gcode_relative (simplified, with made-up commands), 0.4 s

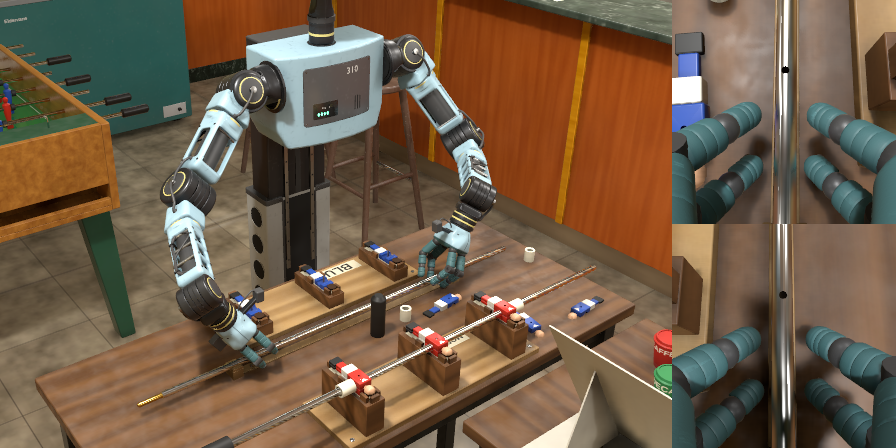R 447 -439 871, 0 57 -82, 100 0 0, 25, tips 19 -21 131, 19 20 131, -19 21 131, -19 -21 131. L 444 36 871, 0 -57 -82, -100 -1 0, 26, tips 19 21 131, 19 -21 131, -19 -21 131, -19 21 131. Base. Camera 1655 -1146 1922, -71 52 -48, 59 80 0

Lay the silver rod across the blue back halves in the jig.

T1 G91 G1 X-0.4 Y-0.1 Z-0.1 A0.0 B0.0 C0.0 S19.5
T1 M100 (thumb) 0.0 5.2 -0.1
T1 M100 (index) 0.0 -4.3 -0.1
T1 M100 (middle) 0.0 -5.4 0.3
T1 M100 (ring) 0.0 4.7 0.3
T2 G91 G1 X0.0 Y0.0 Z0.0 A0.0 B0.0 C0.0 S19.1
T2 M100 (thumb) 0.0 -5.1 0.0
T2 M100 (index) 0.0 4.7 0.3
T2 M100 (middle) 0.0 4.3 -0.1
T2 M100 (ring) 0.0 -4.9 0.4
